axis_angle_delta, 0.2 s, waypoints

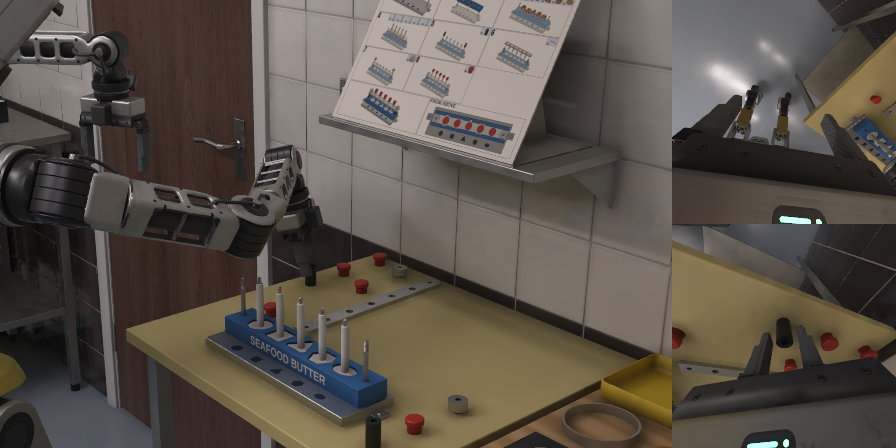R 559 -367 38, 4 -24 -97, 99 17 0, 34. L 401 -48 248, 0 0 -100, 0 -100 0, 110. Base. Camera -1106 -1205 757, 86 40 -32, 43 -90 0

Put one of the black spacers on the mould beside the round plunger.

right position: 0.1 -0.2 -1.1; rotation: -0.09 -0.87 0.49 0.1
left position: 0.0 0.0 0.0
